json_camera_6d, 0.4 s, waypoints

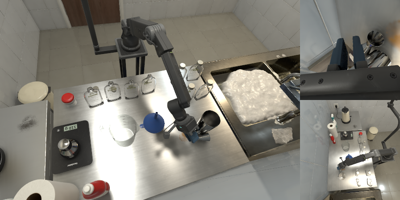R 199 176 715, 50 82 28, -42 -5 91, 14. Camera 770, 9 -51 -86
{"arm": {"position": [0.199, 0.176, 0.715], "rotation": [-0.757, 0.570, -0.319, -0.420, -0.052, 0.906], "gripper": 0.014}}

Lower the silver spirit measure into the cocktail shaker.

{"arm": {"position": [0.191, 0.194, 0.739], "rotation": [-0.850, 0.520, -0.084, -0.193, -0.160, 0.968], "gripper": 0.014}}
